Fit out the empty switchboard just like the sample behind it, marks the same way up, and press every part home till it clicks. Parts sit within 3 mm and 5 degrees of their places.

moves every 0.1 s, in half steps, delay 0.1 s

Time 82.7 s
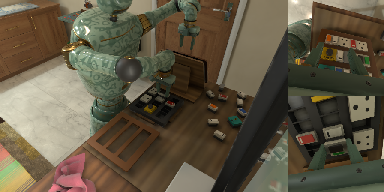C540 R523669455500600501420499560045e485592397 L560628515501600501580500440057e554585587

R500510500
R500510500
R500510500
R500510500
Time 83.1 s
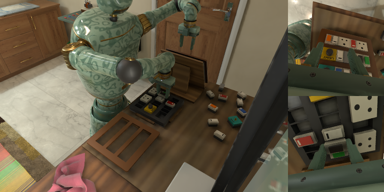C540 R523672455500600501420499560045e485594398 L560628515501600501580500440057e554585587

R499512499
R499514499
R500514500
R500514500
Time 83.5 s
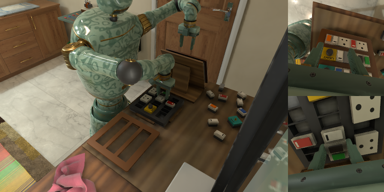C540 R523674455500600501420499560045e485595398 L560628515501600501580500440057e554585587

R499516499
R499518499
R499522499
R499518499
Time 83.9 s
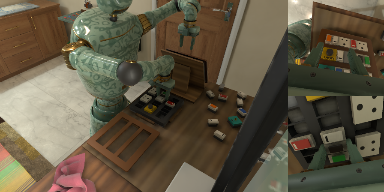C540 R523675455500600501420500560045e486596398 L560628516501600501580500440057e554585587

R499524499
hold
R501500499
R500500500
hold
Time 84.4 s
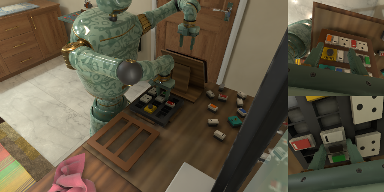C540 R523675455500600500420500560045e486596398 L560628516501600501580500440057e554585587

hold
hold
hold
R500502500501500499512
hold
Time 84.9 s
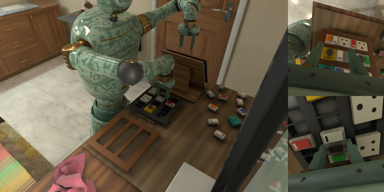C540 R523675455500600500420500560045e486596398 L560628515501600501580500440057e554585587

hold
hold
R497496500
R497480500
R495462494499500501500
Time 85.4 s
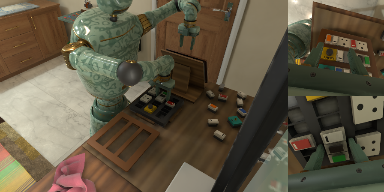C540 R523675455500600501420500560057e486596398 L560628515501600501580500440057e554585587

R477452475
R455452452
R432464424
R417478408
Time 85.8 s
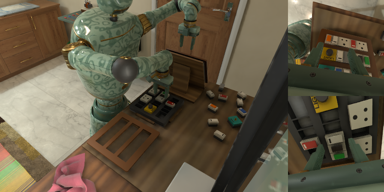C540 R519667450500600500420500560057e480590392 L560628516501600501580500440057e554585587

R409488399
R408492397
R408494397499500501500
R411496400
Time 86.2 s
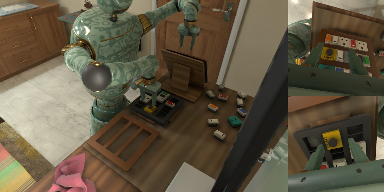C540 R501663430501600501420500560057e457586375 L560628515501600501580500440057e554585587

R417496410
R428496422
R446498438
R461498455
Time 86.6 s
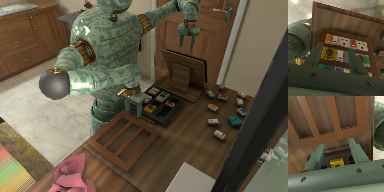C540 R484662411501600501420500560057e429586367 L560628515501600501580500440057e554585587

R472498469
R481498479
R491500490
hold
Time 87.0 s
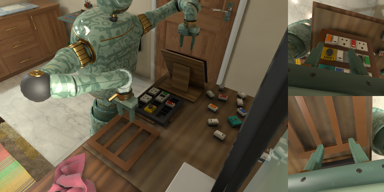C540 R477662404500600500420500560057e418588367 L560628515501600501580500440057e554585587

hold
hold
B500500504
B500500514
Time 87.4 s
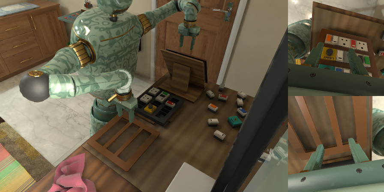C540 R477662403500600500420500560057e417588367 L560628515501600501580500440057e554585587

B500500527
B500500540
B500500552
B500500562
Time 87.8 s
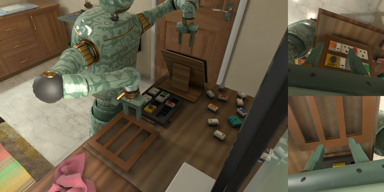C540 R486662407500600500415500552057e428588366 L559628527501600501585500448057e548585595

B500500571
B500500575
B500500577
B500500576
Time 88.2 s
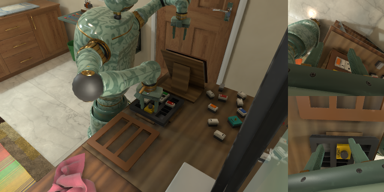C540 R506662420500600500406500533057e456588367 L553628552500600501594500467057e529585616

B500500574
B500500567
B500500558
B500500547
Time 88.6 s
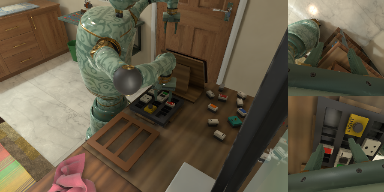C540 R523662436500600500401500513057e486588374 L541628575500600501599500487057e503585633

B500500535
B500500522
hold
hold
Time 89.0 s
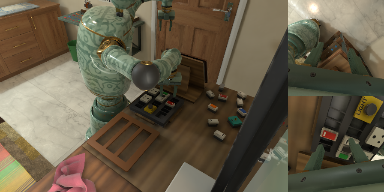C540 R529662444500600500400500504057e500588380 L534628584500600501600500496057e489585639

hold
hold
R503486492501498501500
R509470483503496506500
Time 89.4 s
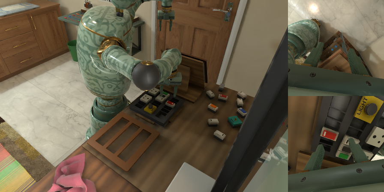C540 R529662444499600500400499504057e500588380 L534628584500600501600500496057e489585640

R522450477505494509500
R539434477507492510500
R567430487509488510500
R592436497512484508500
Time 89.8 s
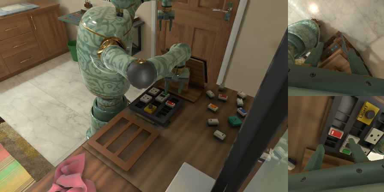C540 R535650439493600504400493499057e497585379 L534628584500600501600500496057e489585640

R610460499515482505500
R619486499517484501500
R622512505517488498500
R620528515517488495500e570516555
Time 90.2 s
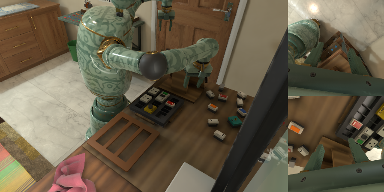C540 R559644439489598515401491486057e506582386 L534628584500600501600500496057e489585639

R614546526514488492500
R605556537512488492500
R590562556509486492500
R575564572506486492500
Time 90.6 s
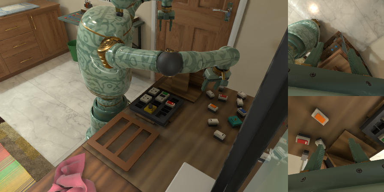C540 R582653445490597524403495476057e521587399 L534628584500600501600500496057e489585639

R553558581502488493500
R534548581500490494500
R517542566499494496500
R508538544497496497500
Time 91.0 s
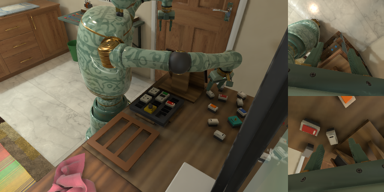C540 R593664461491596525405499468057e533596416 L534628584500600501600500496057e489585639

R502532523
R501524510
R500512503501500499500
hold
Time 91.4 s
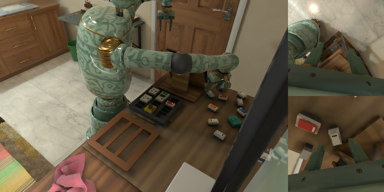C540 R593670466491597524406499467057e535600421 L534628584500600501600500496057e489585639

hold
hold
R497512500500500500487
R496524501
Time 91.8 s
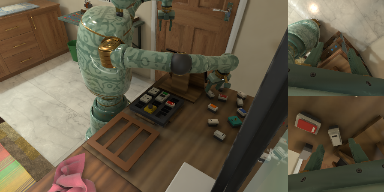C540 R593671466491597524406500467054e535600421 L534628584500600501600500496057e489585639

R496532501
R499528501
R500520500
R500510500
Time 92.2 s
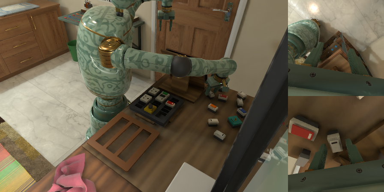C540 R593677466491597524406500467044e535604422 L534628584500600501600500496057e489585639

R499504499
hold
hold
R499500501
R499500501500500500460
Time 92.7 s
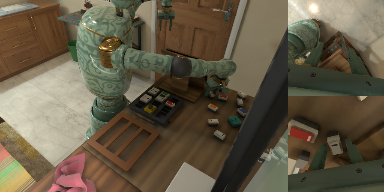C540 R593678466491597524406500467044e535605422 L534628584500600501600500496057e489585639

R499498501500500500460
R500498500500500500465
hold
R499496499
